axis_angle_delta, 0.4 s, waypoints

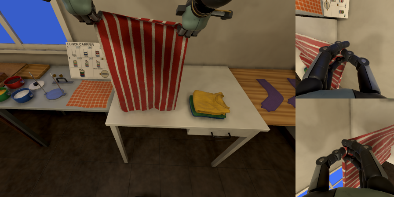R 651 -120 1348, 82 2 -58, -58 2 -82, 0, tips 0 -6 142, 23 1 144, 0 11 146, -23 4 145. L 655 212 1383, 81 0 -58, 58 0 81, 0, tips 0 -2 143, 23 2 143, 0 -15 149, -23 3 144. Base. Head 2 47. Camera 128 4 1512, 68 2 -73, 3 -100 0

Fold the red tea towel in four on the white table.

right position: 0.6 -0.1 -0.3; rotation: 0.07 0.93 -0.36 0.8; thumb: 0.0 0.7 -0.4; index: 0.0 0.0 0.0; middle: 0.0 -0.8 -0.3; ring: 0.0 -0.1 -0.1
left position: 0.6 -0.1 -0.3; rotation: 0.48 0.87 0.10 0.5; thumb: 0.0 -0.9 -0.5; index: 0.0 0.0 0.0; middle: 0.0 1.6 -0.6; ring: 0.0 0.1 -0.1
base: -1.3 0.3 0.0
